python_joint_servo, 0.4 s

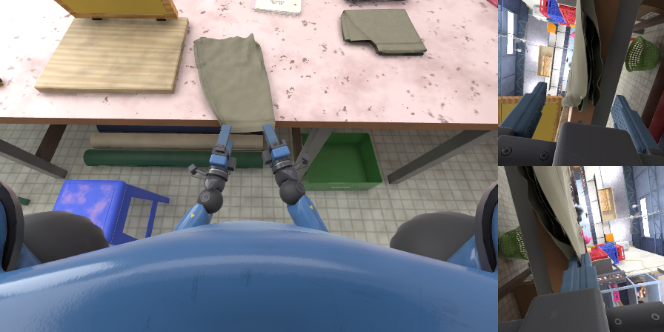R joints -26 -24 122 -62 -10 -28, 476 -61 16, 95 29 5, -5 -2 100, 3. L joints -32 -27 121 -79 -22 -12, 460 72 -6, 98 -19 0, 0 0 -100, 85. Torso joints 431. Base. Head 0 66. Camera 90 0 584, 41 0 -91, 0 -100 0
right.servo_j([-0.451, -0.426, 2.128, -1.090, -0.171, -0.493])
right.gripper.move(0.003)
left.servo_j([-0.564, -0.465, 2.115, -1.378, -0.380, -0.208])
left.gripper.move(0.085)
torso.move(0.431)
base.move(0.000, 0.000, 0.000)
head.move(0.001, 1.152)

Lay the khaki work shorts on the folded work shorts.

right.servo_j([-0.452, -0.426, 2.128, -1.092, -0.171, -0.492])
right.gripper.move(0.000)
left.servo_j([-0.481, -0.378, 2.061, -1.241, -0.325, -0.348])
